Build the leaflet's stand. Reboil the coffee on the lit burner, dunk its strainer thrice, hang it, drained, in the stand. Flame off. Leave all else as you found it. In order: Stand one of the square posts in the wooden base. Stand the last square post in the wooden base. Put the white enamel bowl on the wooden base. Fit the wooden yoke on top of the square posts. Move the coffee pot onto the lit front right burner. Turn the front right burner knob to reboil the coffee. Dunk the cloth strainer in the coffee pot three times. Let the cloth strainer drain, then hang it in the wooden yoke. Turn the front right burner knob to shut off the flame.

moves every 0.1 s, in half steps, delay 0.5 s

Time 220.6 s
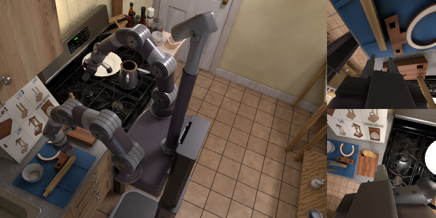C550 R428783535458591500499500600000e498687507 L421838451526595515436506576037e440725426

L485508465516470495500
L490508472514476496500
L495506479510484499500
L497502489504492500500
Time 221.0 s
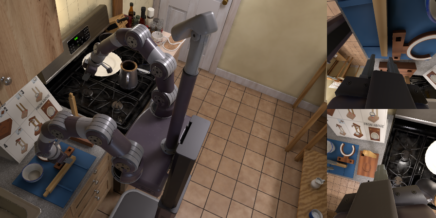C550 R428783535458591500499500600000e498687507 L418841441528589537418502557037e434731411

hold
L502498501
hold
hold
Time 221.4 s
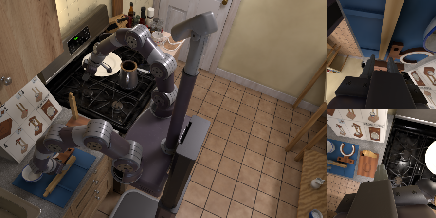C550 R428783535458591500499500600000e498687507 L415843435524583551409500542037e433734403

hold
hold
L504498500
hold
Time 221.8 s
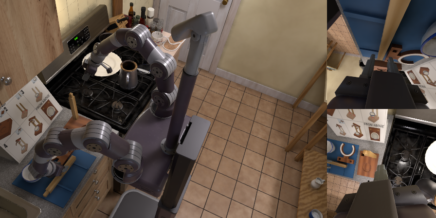C550 R428783535458591500499500600000e498687507 L414843433522582553408500539037e433735401

hold
hold
L502514496
L500532496501502503500
L504544500
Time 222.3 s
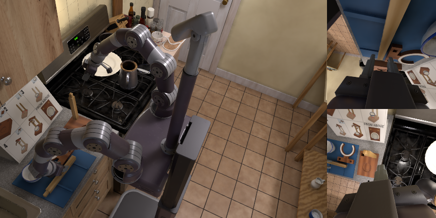C550 R428783535458591500499500600000e498687507 L414843433522582553408500539037e433735401

L507548508
L508546511
L505536507
L504520505
hold
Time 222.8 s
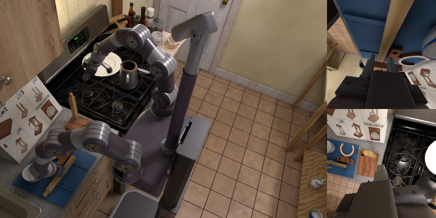C550 R428783535458591500499500600000e498687507 L414847433522582553408499539037e432738401

hold
L503498499500500500463
hold
hold
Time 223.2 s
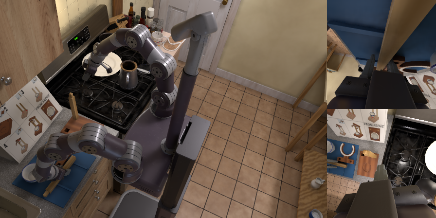C550 R428783535458591500499500600000e498687507 L415856435522582553408499540037e432747402

hold
hold
hold
L501474498
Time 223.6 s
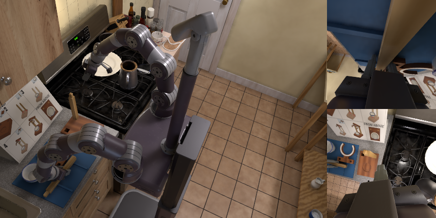C550 R428783535458591500499500600000e498687507 L415857435522582553408498540028e432748402

L500450500498502504500
L498434508492512507500
L497434514485520510500
L495448518482526513500
L493470521480528516500
L492480523480530519500
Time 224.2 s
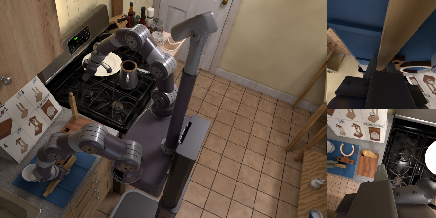C550 R428783535458591500499500600000e498687507 L415853435521583552408498540027e432743402

L492482523480528519500
L492480523482528520500
L492480523484528521500
L490480526486528522500
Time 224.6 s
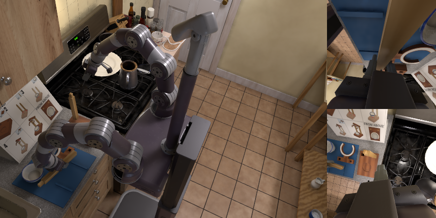C550 R428783535458591500499500600000e498687507 L414842439520590538417496555027e435730410

L489480528486526525500
L488476530488526525500
L487476532493526526500
L487474536496526528500
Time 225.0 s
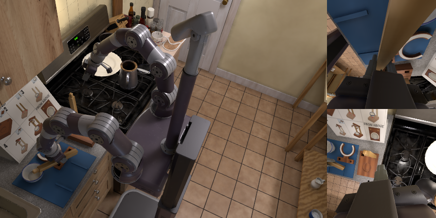C550 R428783535458591500499500600000e498687507 L412839443514596523429493570027e437726417

L488472539501526528500e531482519
L488472539505526528500e530484512
L487472541509524530500e527486508
L486470542509524530500e526488507
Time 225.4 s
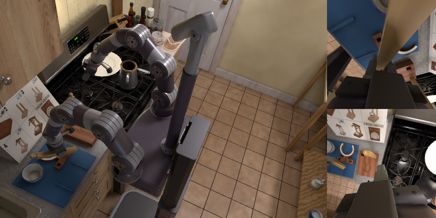C550 R428783535458591500499500600000e498687507 L410835449501599512446490583027e441720425

Re494496503 L486470542510524528500
L486468542510524528500
L487468545509524530500
Re497504501 L488470546506522531500e511492517
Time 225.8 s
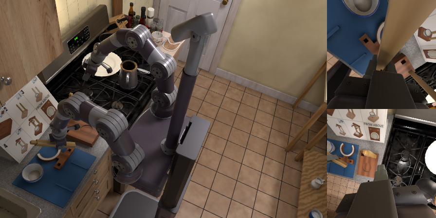C550 R428783535458591500499500600000e499687507 L407830458482597515466480592027e447716429

L487470548503522531500
L484486558499522531500
L481504567495524529500
L480520578491522529500
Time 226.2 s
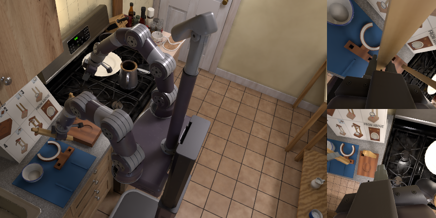C550 R428783535458591500499500600000e498686507 L403823468464589527491468594027e455715429

L481532581490520526500
L488536559492514518500
L495532534497508510500
L499518513500504504500
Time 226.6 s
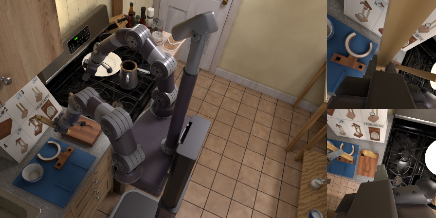C550 R428783535458591500499500600000e498686507 L400820478452581533511468594027e455714435

hold
L502498496
hold
hold
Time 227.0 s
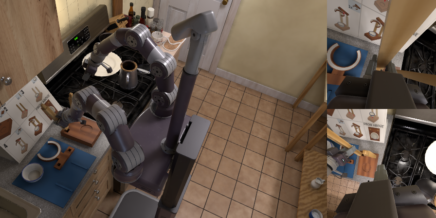C550 R428784535458591500499500600000e498686507 L396827493443575534527478594027e454724446

hold
L499498497
hold
hold
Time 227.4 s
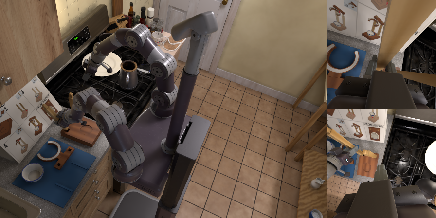C550 R428783535458591500499500600000e498686507 L396829494443574535528478593027e453727448

hold
L506502497
L511508497499502502500
L511510497
L505508498
L501508498
